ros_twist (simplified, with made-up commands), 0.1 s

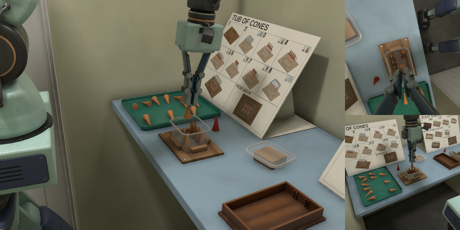R 433 126 134, -12 -2 -99, -99 -10 13, 5. Camera 128 -667 476, 28 86 -42, 95 -31 0

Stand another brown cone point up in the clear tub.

twist: {linear: {x: -0.020, y: 0.007, z: -0.018}, angular: {x: -0.01, y: 0.06, z: 0.00}}
gripper: {position: 0.005}
